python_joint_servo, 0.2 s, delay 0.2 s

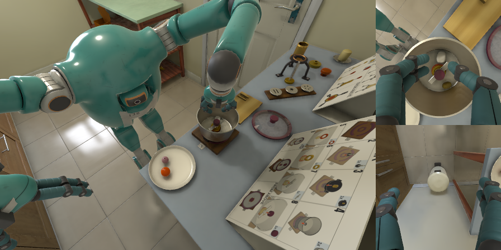R joints 10 127 30 100 -54 92 119, 426 -368 1053, 0 0 -100, 0 100 0, 126, tips 0 -75 146, 12 74 147, -12 74 147. L joints 138 55 -97 98 -59 102 103, 443 146 986, -22 29 -93, 81 59 0, 30, tips 0 24 146, 12 -23 147, -12 -23 147. Torso joints 389. Base. Camera 683 -198 1422, -47 40 -79, 69 72 -5
right.servo_j([0.173, 2.220, 0.515, 1.752, -0.946, 1.604, 2.069])
right.gripper.move(0.126)
right.move_thumb(0.000, -0.075, 0.146)
right.move_index(0.012, 0.074, 0.147)
right.move_middle(-0.012, 0.074, 0.147)
left.servo_j([2.415, 0.965, -1.686, 1.716, -1.038, 1.772, 1.805])
left.gripper.move(0.030)
left.move_thumb(0.000, 0.024, 0.146)
left.move_index(0.012, -0.023, 0.147)
left.move_middle(-0.012, -0.023, 0.147)
torso.move(0.389)
base.move(0.000, 0.000, 0.000)

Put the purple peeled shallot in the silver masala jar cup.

right.servo_j([0.179, 2.219, 0.517, 1.750, -0.946, 1.610, 2.071])
left.servo_j([2.508, 0.806, -1.620, 1.653, -0.963, 1.676, 1.932])
left.gripper.move(0.031)
left.move_thumb(0.000, 0.025, 0.145)
left.move_index(0.012, -0.022, 0.147)
left.move_middle(-0.012, -0.024, 0.147)
torso.move(0.387)
